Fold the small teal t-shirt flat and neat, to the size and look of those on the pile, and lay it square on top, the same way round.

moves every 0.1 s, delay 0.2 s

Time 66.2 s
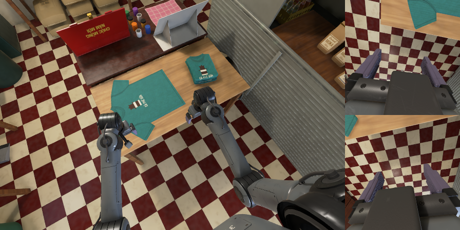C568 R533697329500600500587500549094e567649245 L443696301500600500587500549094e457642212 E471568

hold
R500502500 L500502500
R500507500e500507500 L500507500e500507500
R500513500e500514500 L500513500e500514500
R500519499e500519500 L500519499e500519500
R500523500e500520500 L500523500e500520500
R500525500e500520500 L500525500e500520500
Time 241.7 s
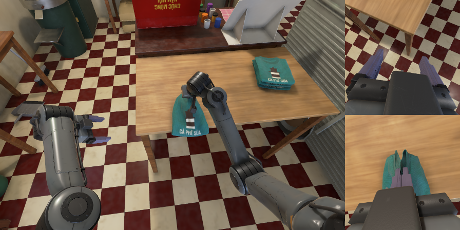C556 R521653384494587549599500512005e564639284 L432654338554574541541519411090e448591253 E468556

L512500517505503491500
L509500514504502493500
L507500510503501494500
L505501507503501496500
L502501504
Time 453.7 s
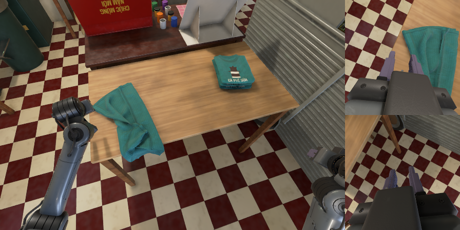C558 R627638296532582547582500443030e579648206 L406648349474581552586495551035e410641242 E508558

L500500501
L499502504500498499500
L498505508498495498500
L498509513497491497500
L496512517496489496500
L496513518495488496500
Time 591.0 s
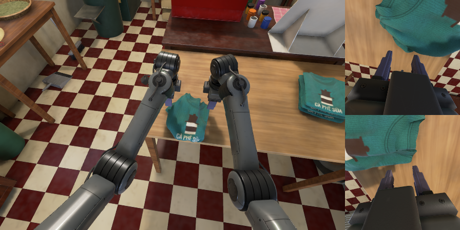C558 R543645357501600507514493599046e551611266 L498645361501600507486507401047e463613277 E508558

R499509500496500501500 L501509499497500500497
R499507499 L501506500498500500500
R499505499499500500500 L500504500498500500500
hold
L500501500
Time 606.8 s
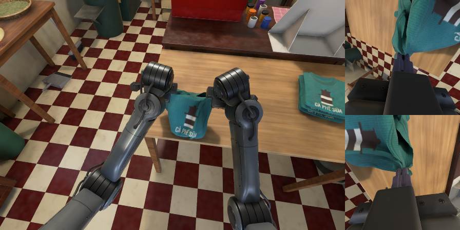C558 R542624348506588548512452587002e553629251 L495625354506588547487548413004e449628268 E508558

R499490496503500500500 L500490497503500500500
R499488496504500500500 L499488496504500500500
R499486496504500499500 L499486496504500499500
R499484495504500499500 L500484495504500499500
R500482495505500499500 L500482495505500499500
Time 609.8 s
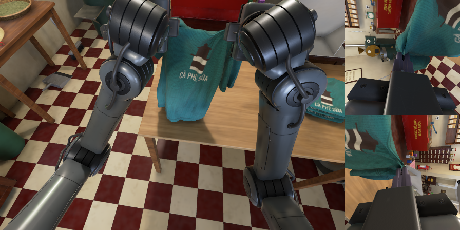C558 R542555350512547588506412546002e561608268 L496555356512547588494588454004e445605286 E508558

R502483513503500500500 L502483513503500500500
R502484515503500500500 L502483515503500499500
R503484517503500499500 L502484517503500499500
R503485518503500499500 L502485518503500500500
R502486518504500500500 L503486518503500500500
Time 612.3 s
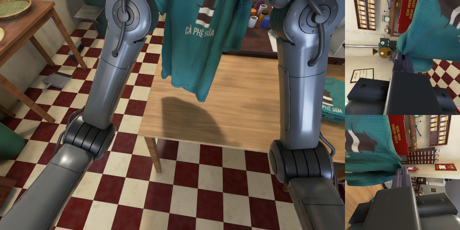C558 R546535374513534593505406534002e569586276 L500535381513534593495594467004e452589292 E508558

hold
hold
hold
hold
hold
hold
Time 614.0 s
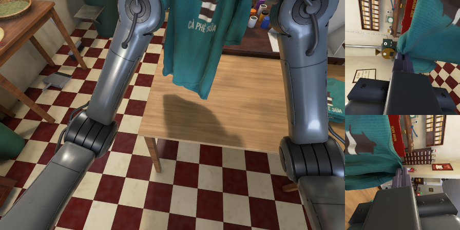C558 R549536386514528595504404528002e574580276 L503535392514528595496596472004e455584292 E508558

R509500528506499499500 L510500528505500499500
R510502529505500499500 L510501529505500500500
R511502530505500499500 L511502530505500500500
R511503531505500500500 L512503531505500499500
R510505530505500500500 L512505529505500499500
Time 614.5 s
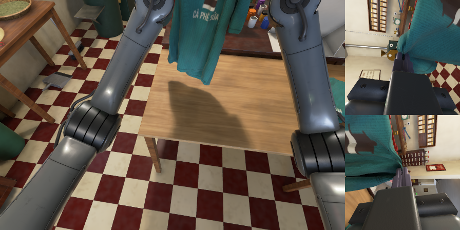C558 R554536402514519597502402519002e574572277 L508536409513519597497598481004e460574292 E508558

R508506523505500499500 L509506523505500499500
R506509515504500499500 L506509515504500499500
R502515505 L503515505501501500500
R499520497498500500500 L501521497498501501500
R498526492496500501500 L499529492496500501500
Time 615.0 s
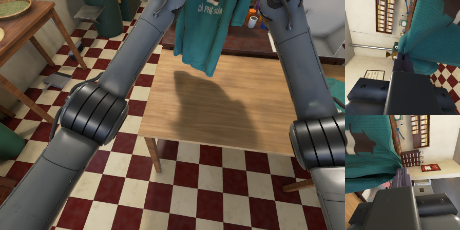C558 R559540414514511598502401511002e570568278 L513540421514511598499599489004e466563290 E508558

R498528489496500501500 L498532489496500500500
R499528486496500500500e510529495 L498531486496500500500
R498524483496500501500 L498527483496500501500
R497522480495500501500 L497525479495500501500e493535495
R497520476495500501500 L497524476495500501500
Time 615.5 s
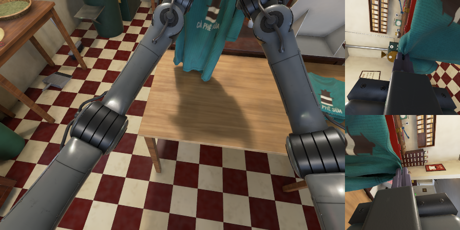C558 R558554409514518597502402518002e576582276 L512556415514518597498598482004e460583291 E508558

R497520472495500501500 L497523473495500501500
R496520470494500501500 L496522471494500501500
R496520471494500500500 L497523471494500501500
R497521472495500500500 L497524472495499500500
R497523473495500501500 L497526472495499500500
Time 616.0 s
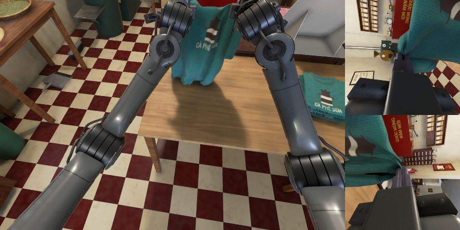C558 R556565394513528595504404528002e582597270 L510569400514529595496596472004e455601287 E508558

R497524473495500501500 L497527472495500501500
R497524473495500501500 L497527472495500501500
R497525473495500501500 L497527472495500501500
R497525473495500501500 L496527473495500501500
R497526473495500501500 L497528473495500501500
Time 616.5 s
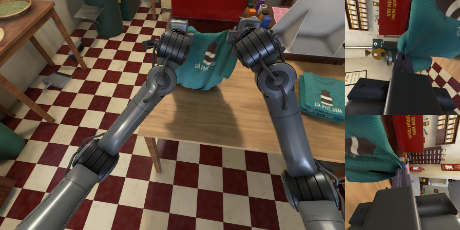C558 R555578378513537592505407537002e584611262 L509583384513537592495593463004e447613281 E508558

R497526473495500500500 L497528474495500501500
R496527473495500500500 L497527475495500501500
R496527474495500501500 L497525476495500500500
R496527475495500501500 L497524477496500500500
R496527474496500501500 L497524479496500501500
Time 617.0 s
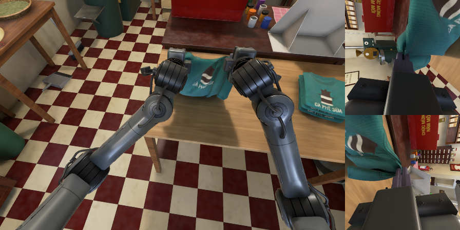C558 R553593363512545588506411545002e584623252 L507599369513546588493589455004e438621276 E508558

R496527474496501500500 L497523480496500501500
R496528474496500500500 L497522480496500500500
R497528475496500501500 L497522481496500500500
R496529475496500501500 L497522481496500501500
R496529475496500500500 L497523482496500501500
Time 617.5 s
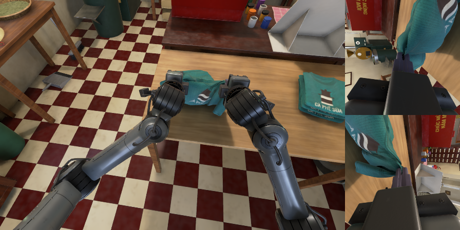C558 R551608348512552585507415552002e587632240 L505611358512552584493585448004e430626272 E508558

R496529476496500500500 L498523482497500501500
R497528476496500501500 L498524481497500501500
R497528476497500501500 L497525480496500500500
R496529477497500501500 L496526479497500500500
R497529477497500500500 L497527477497500500500
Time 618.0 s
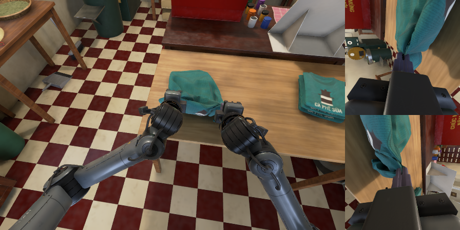C558 R549624334511558581508418557002e595635228 L504625347512558581492582443004e423628268 E508558

R497529477497500500500 L497528477497500501500
R497528478497500500500 L497529478497500501500
R496528479497500501500 L497528479498500500500
R496527481497500501500 L497527480497500500500
R497525483 L498525483497500501500e496500498
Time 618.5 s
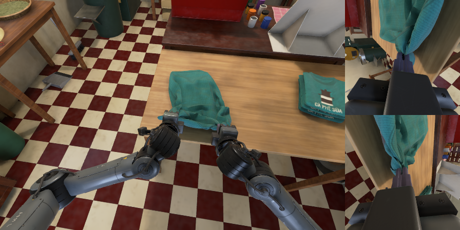C558 R547640321512562578509421561002e609629222 L502640334511562578491578439004e413627266 E508558

R498521486497500500500 L499522486497500501500e498501498
R500517490 L499517489498500500500e498502497
R497515491497499501500 L498513491498500500500e499503496
R499510494 L499510493498500500500
R499508495498500500500 L500507496
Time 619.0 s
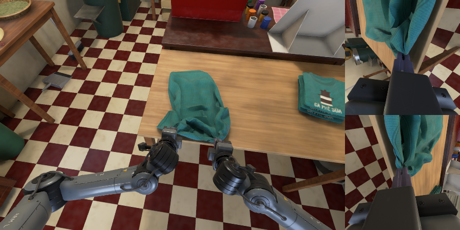C558 R546652313511565575509424565002e615623222 L501652326511565575491576435004e411628264 E508558

R501504498 L500505498499500500500
R499503499
hold
hold
hold
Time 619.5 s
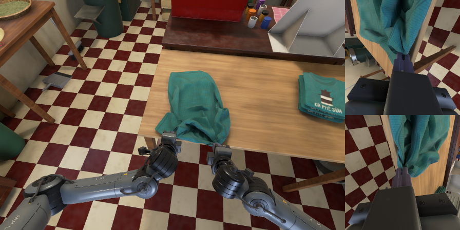C558 R546655312511567574509425566002e616623222 L500655324511567574491574434004e411629263 E508558

hold
R500500499500500501510
R500500499500500501504
R500500500500500500507 L500500500500500500505
hold
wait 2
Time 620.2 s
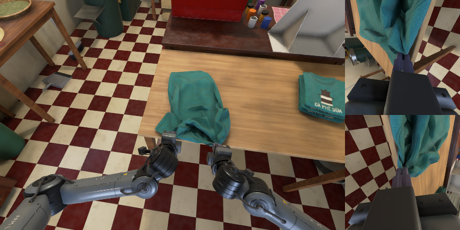C558 R545655312510567574509425566003e616623222 L500655325511567574491574434004e411629263 E508558

hold
hold
R500500500500500500509 L500500500500500500509
L500499500
R500499500500500500509 L500499500500500500510
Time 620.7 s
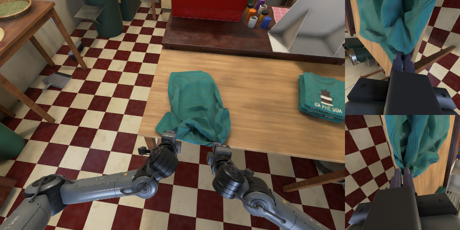C558 R545655312510567574509426566015e616623222 L500655325511567574491574434015e411629263 E508558

R500498500 L500498500
R500497500500500500509 L500497500500500500508
R500497500 L500497500
R500497500499500500504 L500497500500500500504
R499494499498500500500 L499495498498500501500
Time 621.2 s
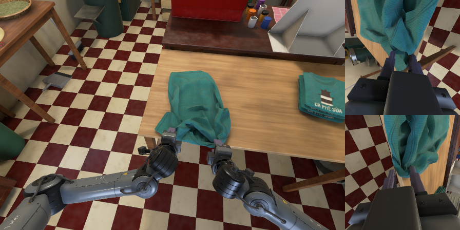C558 R546654312510567574510425566035e615624221 L500654325511567574491574434035e411629263 E508558

R499492497498500500503 L497492496497500501503
R500489496497500500500 L496490494497500500500
R502488496497500501503 L495489494497500500503
R502489497497500501500 L494488496497500501500
R503489499496500500500 L495489498496500501500
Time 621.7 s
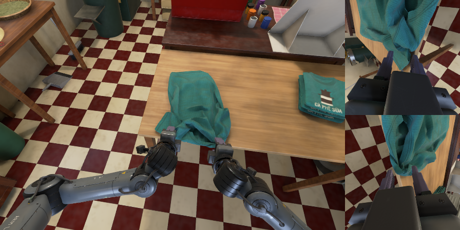C558 R546650310510570571510429569045e602637211 L499650323510570571490571431045e411629262 E508558

R507490503495501500500 L495490501495500501500
R509491507494501500500 L494492504494500501503
R512492513494500501500 L494493507494500501500
R514492518494500501504 L493493510494499501500
R516493521494500500500 L493493512494499501500
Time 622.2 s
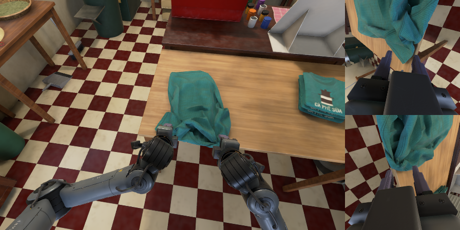C558 R549644312509577564511436576045e577648208 L496645323509577564489564424048e416634258 E508558

R517493523494500500500 L494494513494500501500
R516495521495500501500 L495495512495500501500
R514496517496501501500 L495496511496500501500
R510497513497501500500 L496497508497500500500
R507498510 L498498506498500500500
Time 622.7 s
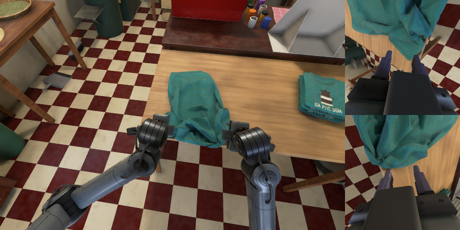C558 R558641323507584555512445583049e561647221 L492641329508583555488555418048e425637257 E508558

R504499505
R501499501500500500500
hold
hold
hold
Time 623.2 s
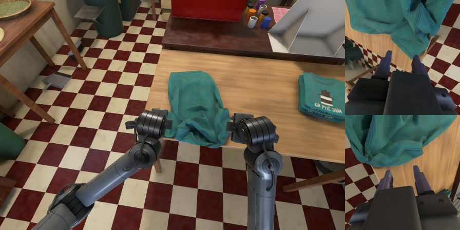C558 R560641326507585553512447584049e560646224 L492641331508585553488553416048e427637257 E508558

R501496500e502496500 L500496500e499495502
R500488500e502488500 L500488500e499487502
R500480500e501481501 L500481500e500481501
R500476500e499479502 L500476500e501478502
R500476500e498479503 L500475500e501478503
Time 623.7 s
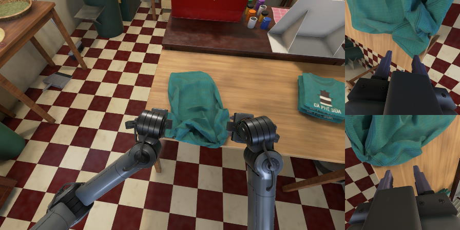C558 R560640326507585553512447584049e561645224 L492640331508585553488553416048e426635258 E508558

R500479500e499480501 L500479500e501480501
R500481500e501480500 L500482500e500481499
R500481499e501480500 L500481500e500480499
R500481500e500480500 L500481500e500480500
R500483500e501481499 L500483500e500481499
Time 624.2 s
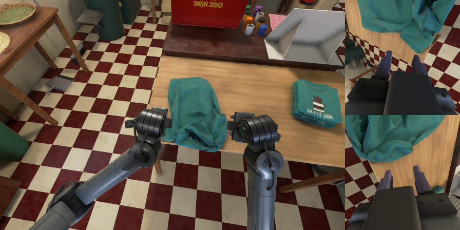C558 R560639326507585553512447584049e561644225 L492639331508585553488553416048e426635259 E508558

R500489500e502484497 L500489500e500485496
hold
hold
hold
hold
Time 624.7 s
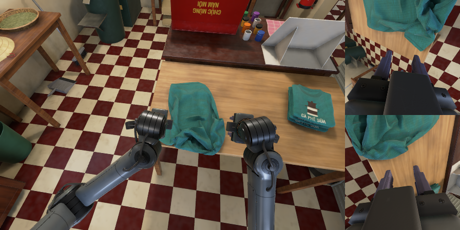C558 R560641326507585553512447584049e561646224 L492641331507585553488553416048e426637257 E508558

hold
R499503500499500500500 L500503500499500500500
R499507500497500500500 L500507499497501501500
R499511499495500501500 L501511499496501501500
R498515499494500501500 L501514500495502501500
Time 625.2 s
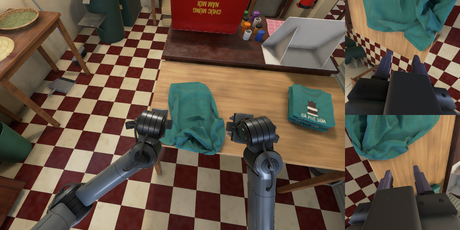C558 R560642326507585552512448585049e561646224 L492642331507585552488552416048e427637257 E508558

R497519499493500501500 L501519499493502502500
R498522499492500501500 L502522498491503502497
R498523498491500501500 L502523499490503502500
R497524498490500501497 L502523498490503502500
R497523498490500501500 L501522498490503502500
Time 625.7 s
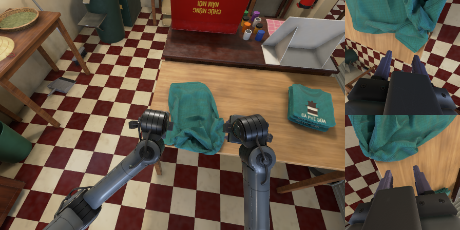C558 R559652326506592540513460591049e559645226 L492652331507592539482540410048e435640253 E508558

R497522498490500502500 L501522498490503503500
R498521498490500502500 L501521498490503503500
R498520498489500501500 L501519499491503502497
R498518498490500501500 L501518498491503502500
R498517498490500501500 L500518498490503502500
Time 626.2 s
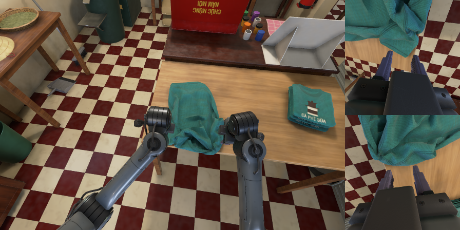C558 R557664325503598521514479597046e556643230 L493664330504598520475521405042e444641251 E508558

R499517498490500501500 L500517498490503502500
R499515498491500502500 L500515498491503502500
R500513498493500501497 L500514498493502502500
R500513499496500500500 L500514498496501501500
R500513499 L499513499
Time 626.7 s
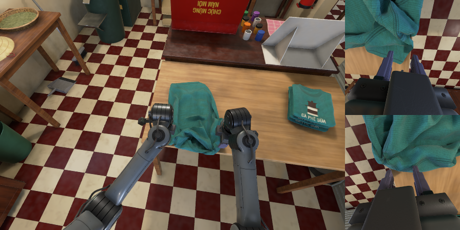C558 R557674323500600502514498599046e555641235 L493674329501600502470502405042e450639253 E508558

R500512499 L500512500
R500510500 L500511500
R500508501 L500510500
R500507500 L500507501
R500506500 L500505500500500500497
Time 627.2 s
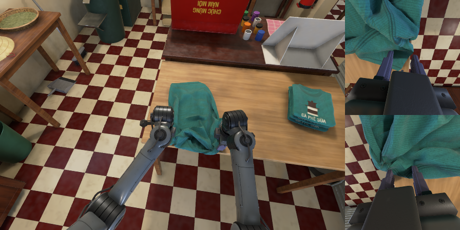C558 R557680323500600500514500599043e556641235 L493680328500600500469500405042e452640251 E508558

R500504500 L500504500500500500508
R500502500 L500503500
hold
hold
R500500500500500500496 L500501500500500501495
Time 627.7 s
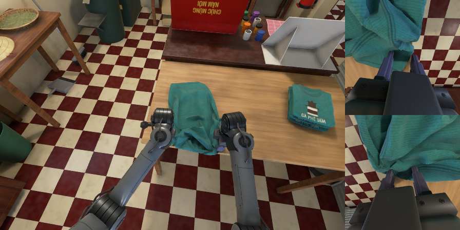C558 R557682323500600500514500599043e556641234 L493683328501600500469500405040e452640251 E508558

hold
R500500500500500500496
hold
hold
hold
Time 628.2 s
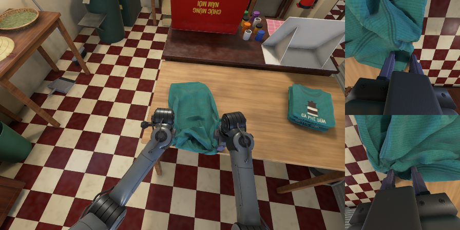C558 R557682323500600500514500599039e556641234 L493683328500600500469500405035e452640251 E508558

R500501499499500500495 L499501499500500500497
hold
hold
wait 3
R500500500500500500496 L500501499499500500495
hold
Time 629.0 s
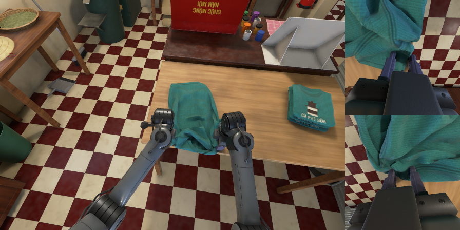C558 R557682323500600500514500599035e556641234 L493683328500600500469500405032e452640251 E508558

hold
hold
hold
hold
R500500499500500500495 L500501500500500500497
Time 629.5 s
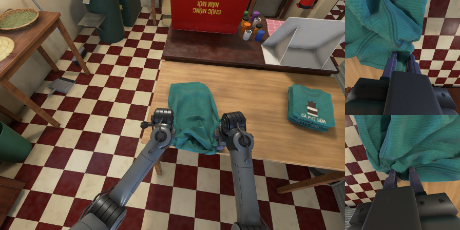C558 R557682324500600500514500599031e556641234 L493683328500600500469500405027e452640251 E508558

hold
hold
hold
hold
hold
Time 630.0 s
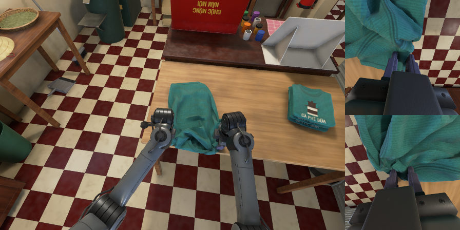C558 R557682323500600500514500599026e556641234 L493683328500600500469500405024e452640251 E508558

R499501500500500500496 L500500499500500500496
hold
hold
R500500499 L500501500
hold
hold
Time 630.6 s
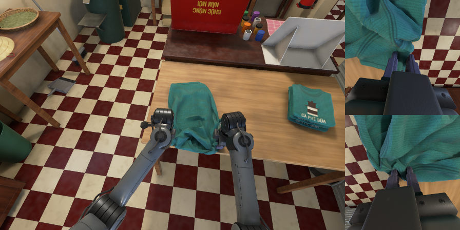C558 R557682323501600500514500599022e556641234 L493683328500600500469500405023e452640251 E508558

R500501500500500500495 L500501499500500500496
hold
hold
R500500499
hold
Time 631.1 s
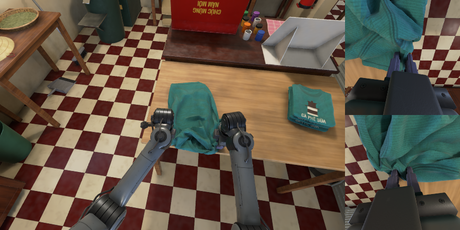C558 R557682323501600500514500599022e556641234 L493683328500600500469500405017e452640251 E508558

hold
R500500500500500500496 L500501500499500500496
hold
hold
R500501499
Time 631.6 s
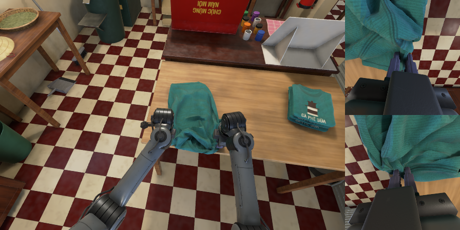C558 R557682323501600500514500599013e556641234 L493683328500600500469500405016e452640251 E508558

R500501499500500500494 L500501499500500500494
R500500499500500500494 L500501499500500500494
hold
hold
hold
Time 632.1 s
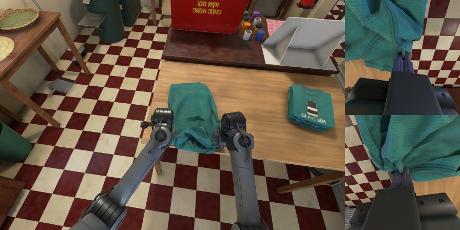C558 R557682323500600500514500599005e556641234 L493683328500600500469500405005e452640251 E508558

hold
hold
hold
hold
hold
hold
hold
hold
R500501500
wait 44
R500501499
hold
hold
hold
hold
hold
R500499499 L499499499501500500500
R500498499501500500500 L499497500502500500500
R500496499503500500500 L499495501502499500500
R501493499504500500500 L499493501503499500500
R502490499504500499500 L498489502505498499500
R502488500505500499500 L498487502505498499500
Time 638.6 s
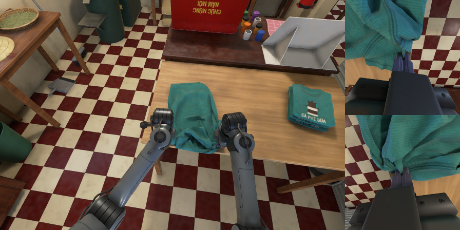C558 R557681323500600503514497599005e556642232 L493681329500600503470503405005e450641250 E508558

R502486500506500499500 L498486502505498499500e491500502
R503484501506500499500 L498484503506497499500
R502483501506500499500 L498482504507497499500
R502482502507500499500 L497481504507498498500
R502481502508500499500 L498480504508498498500
